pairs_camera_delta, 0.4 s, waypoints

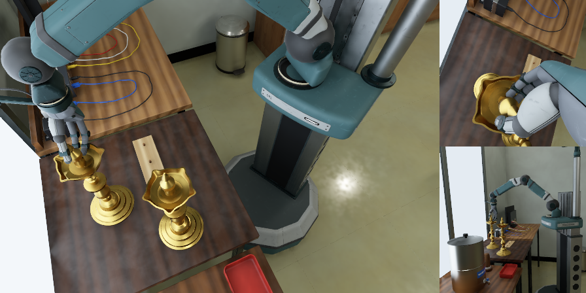R -332 16 657, 1 94 33, -2 -33 94, 34, tips 16 23 124, 21 72 125, 4 72 125. Base. Camera 855, 1 -56 -83

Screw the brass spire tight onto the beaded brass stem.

position x=-2 y=+2 z=+0 rotation rx=+0.0 ry=-29.9 rz=-44.4 grip=+3 thumb thumb_x=-1 thumb_y=-2 thumb_z=+1 index index_x=+0 index_y=+1 index_z=+0 middle middle_x=+0 middle_y=+0 middle_z=+0 | base forward=+0 left=+0 turn_left=+0.0
